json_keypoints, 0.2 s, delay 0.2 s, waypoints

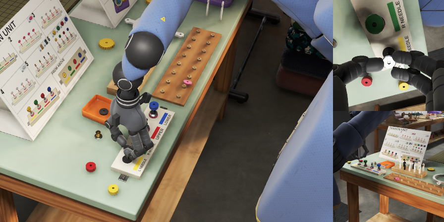R 537 237 926, 0 0 -100, -99 16 0, 11, tips 0 -19 159, 15 15 160, -15 15 160. Base. Camera -86 1071 2071, 37 -62 -69, -82 -56 6
{"arm": {"points": [537.3, 236.8, 1046.1, 552.7, 234.2, 926.1, 521.7, 239.3, 926.1], "thumb": [0.0, -18.8, 158.7], "index": [15.2, 15.0, 160.5], "middle": [-15.2, 15.4, 159.7]}, "base": [0.0, 0.0, 0.000]}

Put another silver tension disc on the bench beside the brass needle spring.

{"arm": {"points": [537.5, 236.9, 1071.1, 547.1, 235.1, 951.1, 527.3, 238.4, 951.1], "thumb": [0.0, -13.9, 156.3], "index": [15.2, 11.2, 158.8], "middle": [-15.2, 12.1, 158.2]}, "base": [-0.2, 0.0, 0.000]}
